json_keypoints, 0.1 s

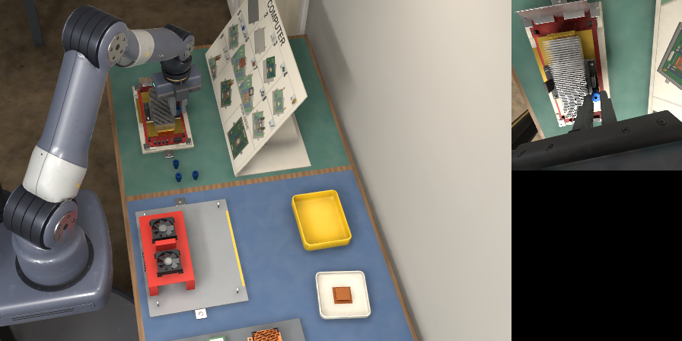R 381 368 878, 0 0 -100, 99 16 0, 14. Base. Camera 236 -845 2269, 17 57 -80, 98 -21 6
{"arm": {"points": [380.7, 368.8, 998.3, 364.0, 365.7, 878.3, 397.4, 371.2, 878.3]}, "base": [0.0, 0.0, 0.000]}

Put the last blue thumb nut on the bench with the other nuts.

{"arm": {"points": [382.6, 369.7, 997.6, 370.9, 360.5, 877.6, 394.5, 378.3, 877.6]}}
